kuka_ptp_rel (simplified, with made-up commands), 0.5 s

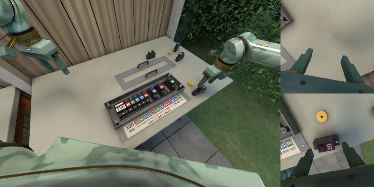R joints 100 49 -103 91 -117 94 -18, 527 -294 90, 1 0 -100, 52 -86 0, 66. L joints 124 81 -105 115 141 -122 73, 389 407 211, -1 0 -100, 7 100 0, 66. Torso joints 326. Base. Head 9 56. Camera 141 11 489, 55 9 -83, 15 -99 0

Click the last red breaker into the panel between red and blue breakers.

R: PTP_REL {A1 -4.58, A2 -0.22, A3 -0.13, A4 -0.10, A5 -1.29, A6 -4.46, A7 3.23}
